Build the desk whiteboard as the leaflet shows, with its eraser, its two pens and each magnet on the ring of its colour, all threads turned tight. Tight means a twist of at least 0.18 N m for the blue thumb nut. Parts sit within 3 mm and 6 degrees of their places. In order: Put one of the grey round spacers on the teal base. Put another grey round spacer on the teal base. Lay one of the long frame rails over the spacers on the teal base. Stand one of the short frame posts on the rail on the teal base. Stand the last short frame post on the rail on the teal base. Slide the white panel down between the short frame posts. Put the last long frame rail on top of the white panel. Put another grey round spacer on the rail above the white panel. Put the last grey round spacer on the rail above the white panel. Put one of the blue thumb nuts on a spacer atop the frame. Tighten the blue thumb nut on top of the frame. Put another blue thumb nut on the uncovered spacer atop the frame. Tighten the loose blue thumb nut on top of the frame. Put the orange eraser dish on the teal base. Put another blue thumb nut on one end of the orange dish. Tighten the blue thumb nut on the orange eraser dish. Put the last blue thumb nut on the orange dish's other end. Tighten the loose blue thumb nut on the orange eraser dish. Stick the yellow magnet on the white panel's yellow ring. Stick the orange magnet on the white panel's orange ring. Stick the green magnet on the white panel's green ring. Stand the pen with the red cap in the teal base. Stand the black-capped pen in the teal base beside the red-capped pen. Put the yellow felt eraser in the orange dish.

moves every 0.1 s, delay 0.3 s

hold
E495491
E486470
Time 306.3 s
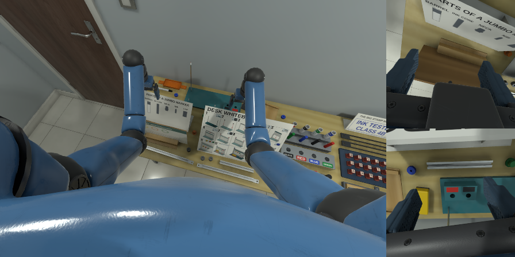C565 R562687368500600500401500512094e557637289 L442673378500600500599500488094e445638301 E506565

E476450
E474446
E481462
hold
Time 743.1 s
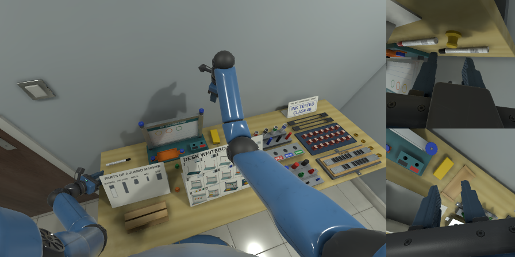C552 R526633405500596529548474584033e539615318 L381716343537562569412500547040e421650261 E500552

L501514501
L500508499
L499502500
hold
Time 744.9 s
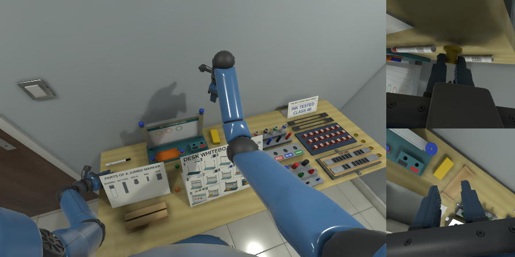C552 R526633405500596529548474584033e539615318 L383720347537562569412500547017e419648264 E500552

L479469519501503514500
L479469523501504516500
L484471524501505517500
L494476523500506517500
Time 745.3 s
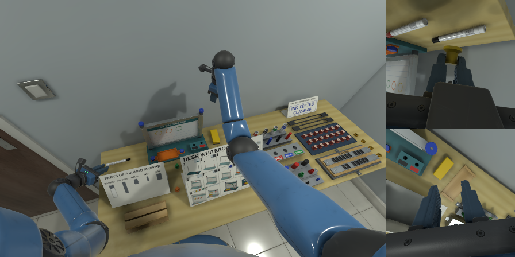C552 R526633405500596530548474584033e539615318 L380709350533564569413493548017e421649263 E500552

L504480521500508517500
L515487518499510516500
L525493514498511515500
L532498509498513513500
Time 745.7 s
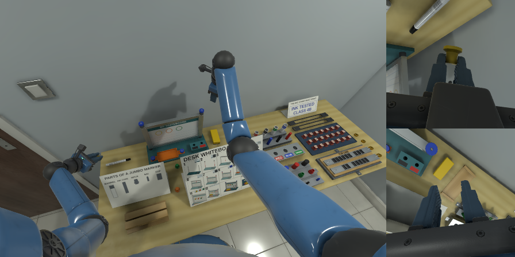C552 R526633405500596529548474584033e539615318 L373697360521571568421471554017e420648267 E500552

L536501506498514512500
L537502504499514512500
L536501502500515512500
L532498502501515511500
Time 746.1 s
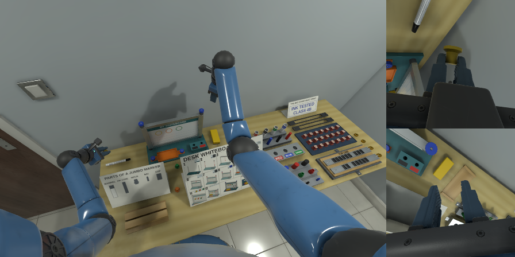C552 R526633405500596529548474584033e539615318 L385693367515577562443455569017e425649268 E500552

L527494503502514511500
L522490504503514512500
L519487506504513512500
L516483508505513512500
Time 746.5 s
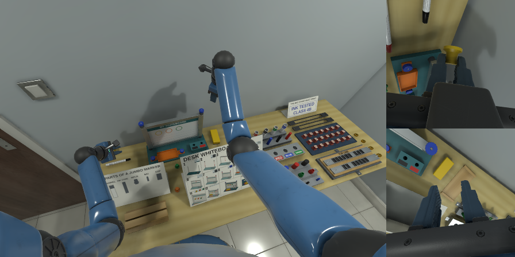C552 R526633405500596529548474584033e539615318 L398693368514579559466448578017e432651265 E500552

L514479508505513513500
L512477508505513513500
L512475507504513513500
L513474504503512512500
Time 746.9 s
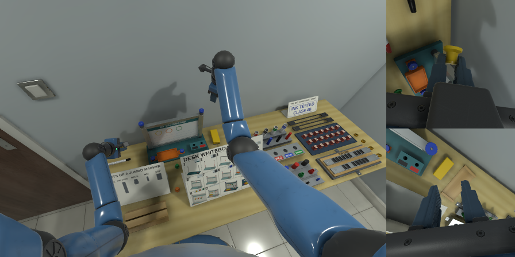C552 R526633405500596529548474584033e539615318 L408686371511578562496438578017e436652263 E500552

L514475501502512511500
L515479496500511510500
L515484492499509508500
L514489489497507506500
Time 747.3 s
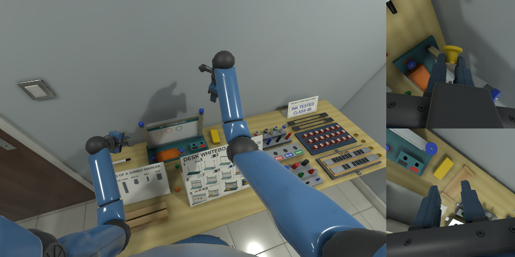C552 R526633405500596529548474584033e539615318 L414675373508576564523436573017e437652264 E500552

L512493488496505504500
L507496493498503501500
L502499498
hold
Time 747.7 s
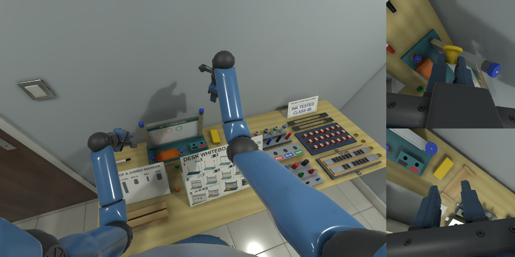C552 R526633405500596529548474584033e539615318 L420669370507579561540441570017e439652263 E500552

hold
B500499501
B498494506
B495484517
L502499499500500501500 B492472528
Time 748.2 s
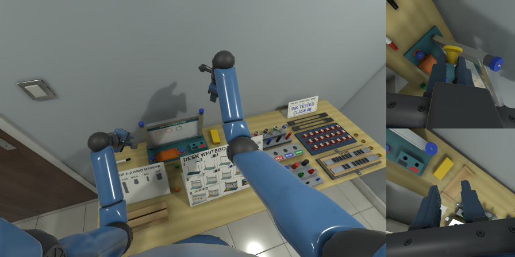C552 R526633405500596529548474584033e539615318 L421669368508579560541442570017e439652263 E500552

B490463538
B488456544
B487453547
B487453547
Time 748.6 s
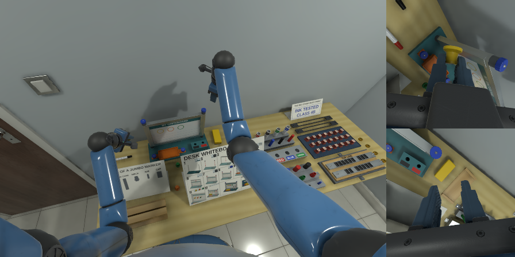C552 R527633404500596529548474584033e541614317 L422669368509579560541442571017e442652260 E500552

B488457545
B490463539
B493472530
B495482520
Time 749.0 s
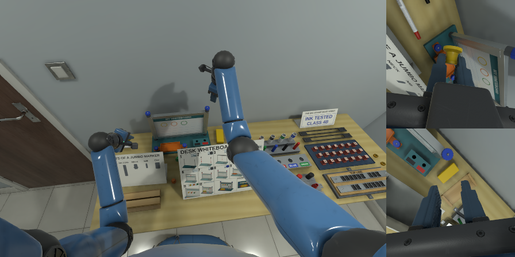C552 R526633405500596530548474584033e539615319 L421668369508579560542442570017e440652261 E500552

hold
hold
hold
hold
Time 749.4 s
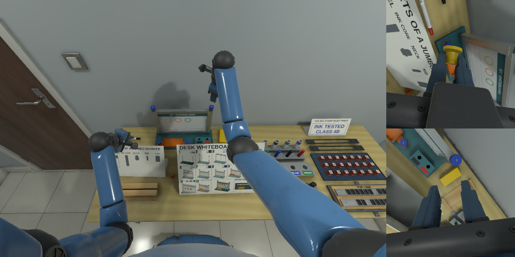C552 R526633405500596530548474584033e538615318 L421668369508579560542442570017e438652263 E500552

hold
L502498499
hold
hold
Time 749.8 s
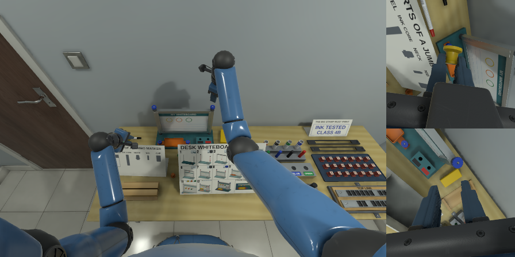C552 R526633405500596529548474584033e540615318 L421669368508579560541442570017e440652262 E500552

hold
hold
L504504506500503503500
L511508513499507507500
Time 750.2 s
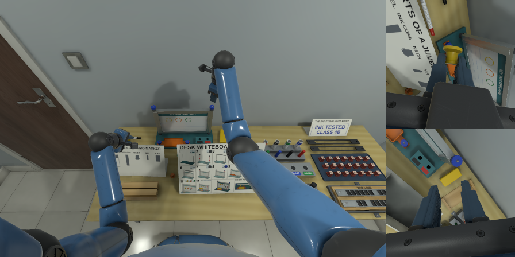C552 R526633405500596530548474584033e539615318 L421669369508579560542443570017e438652263 E500552

L515510518499509510500
L517511520499510512500
L518511521499511512500
L518510520500512512500
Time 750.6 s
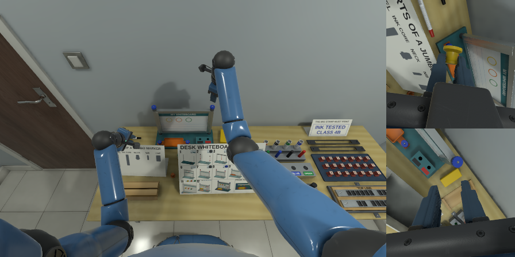C552 R526633405500596530548474584033e539615318 L423671372507580559548445569017e440652265 E500552

L519509519500513513500
L519508518500512513500
L519507518500512512500
L520507517500512512500
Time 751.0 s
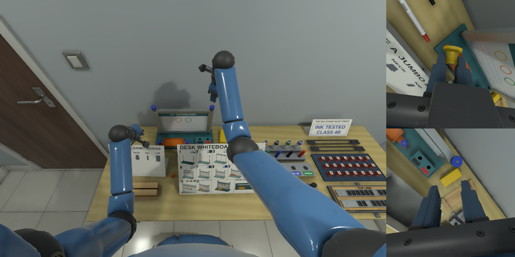C552 R526633405500596529548474584033e539614318 L431676380502582558568457559017e441650270 E500552

L520506516500512513500
L519506514500512513500
L517505513500511512500
L515505512500510511500
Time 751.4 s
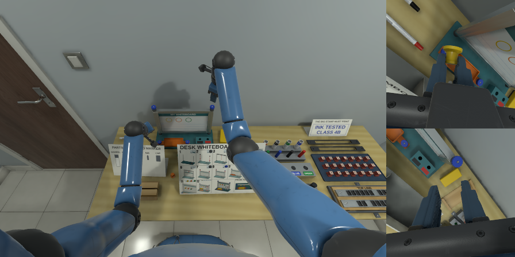C552 R526633405500596529548474584033e539615318 L440679389497582558585472545017e444648277 E500552

L512504510500509510500
L511503508500507508500
L508502507500506506500
L506501505500505505500
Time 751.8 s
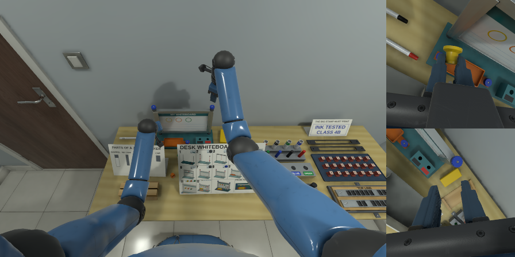C552 R526633405500596529548474584033e539615318 L447682395491580559595489530017e447646281 E500552

L503501502
hold
hold
hold
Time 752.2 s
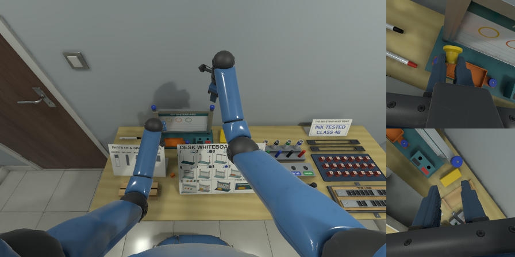C552 R526633405500596529548474584033e539615318 L451683398489579560598499520017e449645284 E500552

hold
hold
L501500499
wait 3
L507504506501504500509
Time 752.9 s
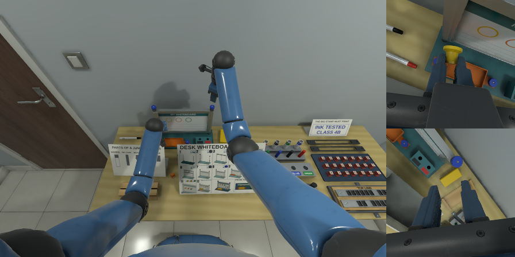C552 R526633405500596529548474584033e539615318 L451683398488579560598499520017e449645284 E500552

L515509513501507501500
L519511516501509501500
L520510517501510500509
L517509515500509500509
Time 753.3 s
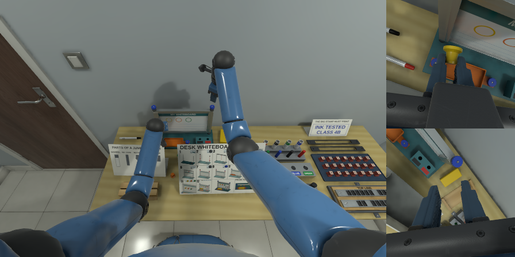C552 R526633405500596530548474584033e539615318 L454685400490579561599500516017e450645285 E500552

L512506513500507500509
L507503512501504500509
L504502510501502500509
L502500506
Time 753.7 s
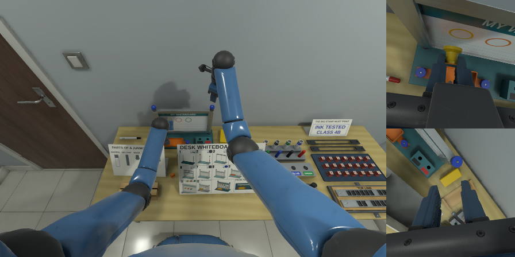C552 R526633405500596529548474584033e539614318 L461689407498579562600501503017e451641290 E500552

L500500501500500500509
hold
hold
L499499502
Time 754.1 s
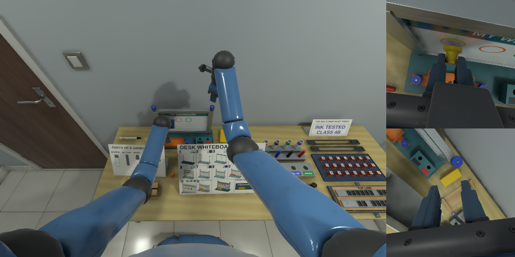C552 R526633405500596529548474584033e539615318 L463690410500578562600501500018e452639295 E500552

L499499504
L499499505499500499500
L500499505
hold
L500498501501500500509
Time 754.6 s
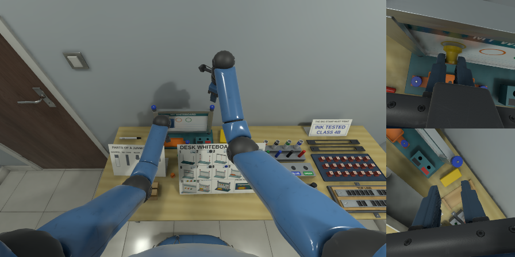C552 R526633405500596529548474584033e539615318 L463690412500578562600500500018e452638296 E500552

hold
hold
hold
hold
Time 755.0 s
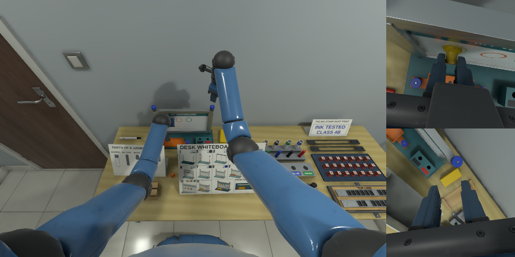C552 R526633405500596529548474584033e539615318 L463690413500578562600500500018e452637297 E500552

hold
hold
L501500501
L502500501
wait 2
L501499501
hold
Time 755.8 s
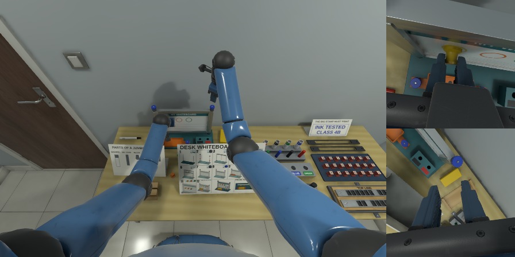C552 R526633405500596530548474584033e539615318 L463690413500578562600500500018e452637297 E500552

L501499501500500500512
hold
hold
hold
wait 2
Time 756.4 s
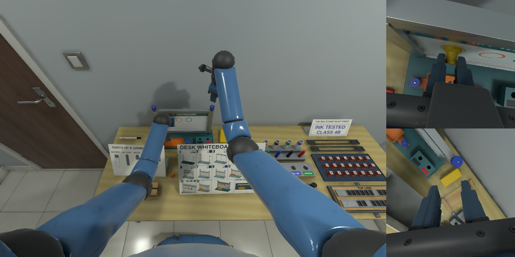C552 R526633405500596530548474584033e539615318 L463690413500579562600500500018e452637298 E500552

hold
hold
L500500486
L500500474500499500500
L499498470500498499500
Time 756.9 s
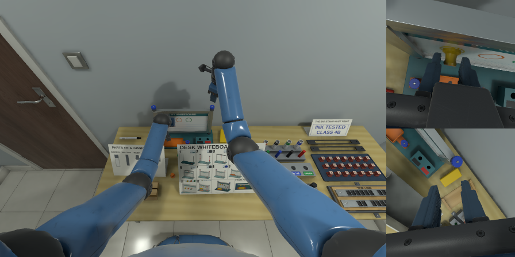C552 R526633405500596529548474584033e539615318 L463690413500578562600500500030e452637298 E500552

L497494473500497498510
L494490477499495495500
L492486481498492492500
L490483483497489489500
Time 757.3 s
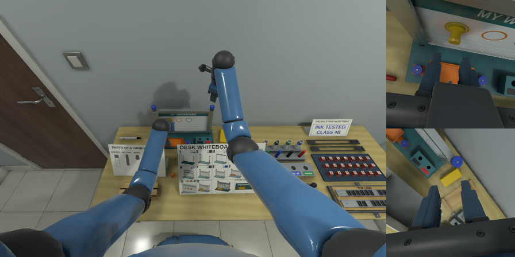C552 R526633405500596529548474584033e539615318 L463689403500578562600498502030e451643289 E500552

L488482483497487488500
L488482483497487487500
L488483483497487487500
L489486483497486487500
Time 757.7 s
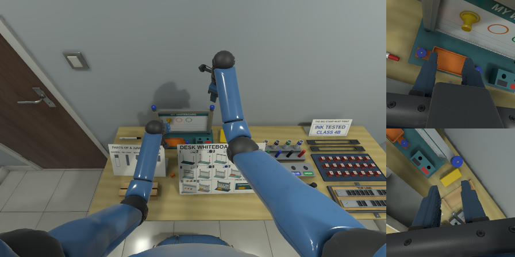C552 R526633405500596529548474584033e539614318 L459683394502580560598485516040e449647281 E500552

L490488484497486488500
L490490484496486488500
L490491484496486488500
L490493484496486488500
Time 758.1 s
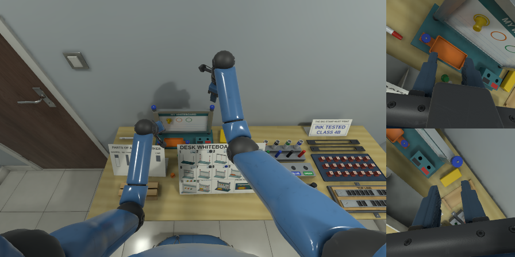C552 R526633405500596529548474584033e539615318 L454676387506582557587468537040e447648277 E500552

L491495484496486488500
L492496484496486489500
L492498484496486489500
L493500483496485489500
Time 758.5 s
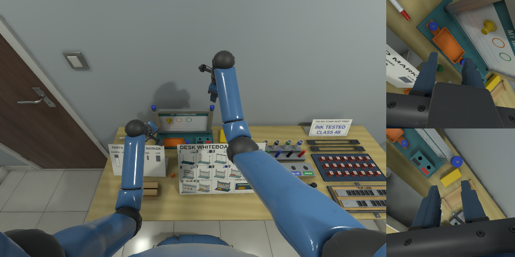C552 R526633405500596529548474584033e539615318 L450672380509584554573457554040e445650273 E500552

L494501483495485489500
L494503484495486490500
L495505484495486490500
L496507484495485490500
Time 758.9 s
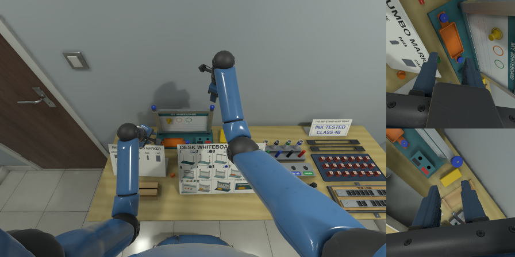C552 R526633405500596529548474584033e539615318 L446672372512585551547450573040e444651269 E500552

L498508484495485490500
L499510484494485490500
L500511484494485490500
L501513483494485490500
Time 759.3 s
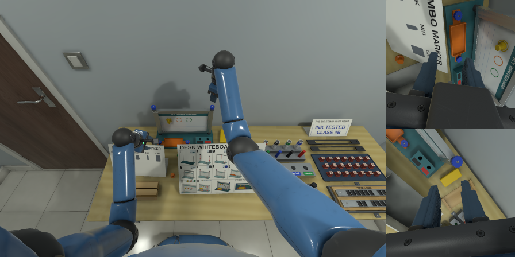C552 R526633405500596529548474584033e539615318 L444674365515587547522451584040e443652264 E500552

L502514484493485491500
L503516484493485491500
L505517483493485491500
L507519483493485491500
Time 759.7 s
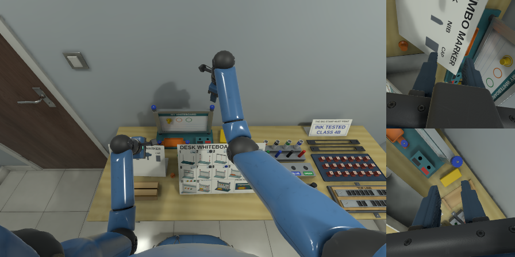C552 R526633405500596529548474584033e539615318 L444680358518589543494458590040e443653258 E500552

L509520483493485492500
L511522483493485492500
L512522484493485492500
L513523484493484493500
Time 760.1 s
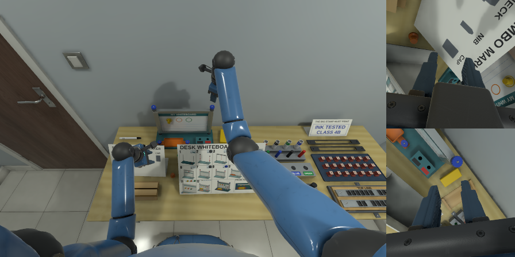C552 R526633405500596529548474584033e539615318 L447688351521590537468470590040e444654253 E500552

L515523484494484493500
L517522486495484494500
L518522487495483494500
L518519490496483494500
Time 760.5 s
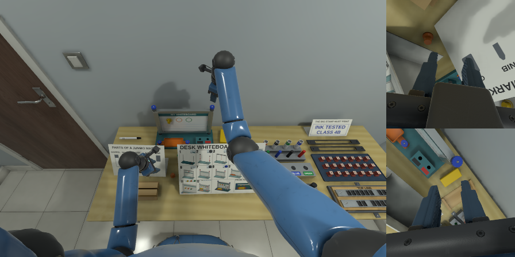C552 R526633405500596529548474584033e539615318 L451697344523592533447483583040e445654246 E500552

L518516493498484495500
L516512497500486496500
L513508499501488496500
L510504500501491497500
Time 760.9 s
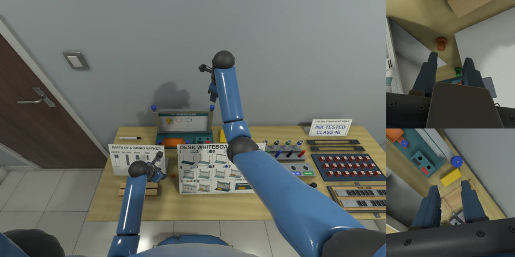C552 R526633405500596529548474584033e539615318 L459706339523592532427495568040e445654240 E500552

L508502500501493497500
hold
L501500500
L500499501500500500500
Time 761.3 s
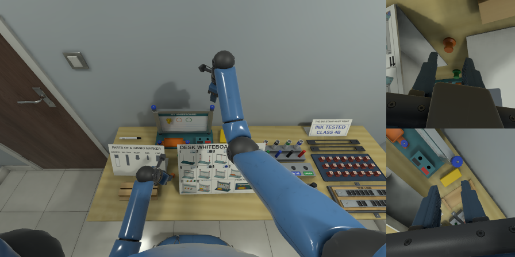C552 R526633405500596529548474584033e539615318 L465710338522590537414499552040e444654237 E500552

hold
L501500500501500500500
L502502503504500498500
L504505507508500495500
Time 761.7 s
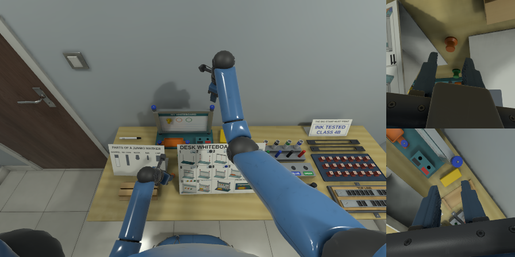C552 R526633405500596529548474584033e539615318 L466710338522590538413500550040e444654237 E500552

L506507510512500493500
L506507511515500492500
L506507511515500492500
L506507510514500492500
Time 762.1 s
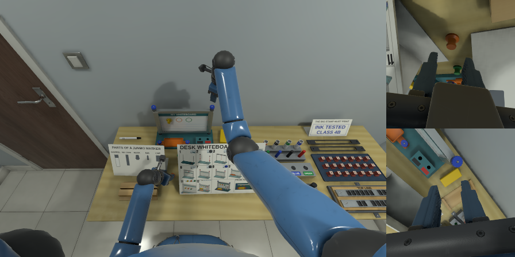C552 R526633405500596529548474584033e539615318 L467712340525587543413500550040e444654235 E500552

L505506509512500493500
L504506507510500495500
L502510505507500497500
L501515502504500498500
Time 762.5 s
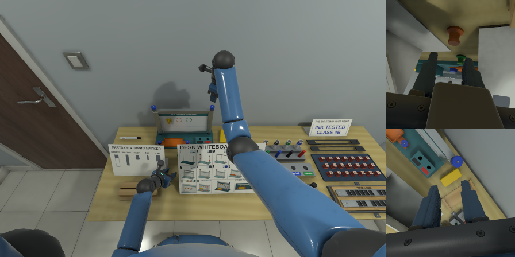C552 R526633405500596529548474584033e539615318 L470715345536570562413500550040e444653232 E500552

L501516501
L501515500
L500509500
hold
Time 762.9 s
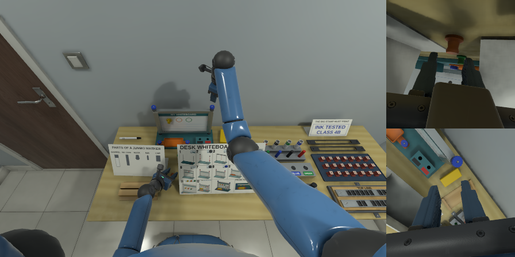C552 R526633405500596529548474584033e539615318 L471721347539562568413499550040e444654233 E500552

hold
hold
L500499499500500500469
hold
L500500500
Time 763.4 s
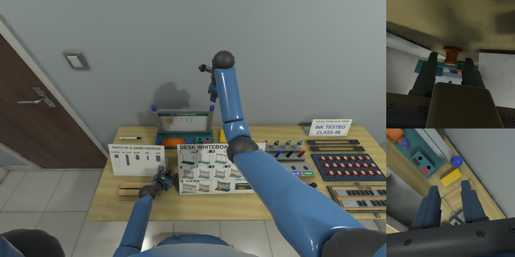C552 R526633405500596529548474584033e539615318 L471724347539562568413499550040e444654235 E500552

hold
hold
hold
hold
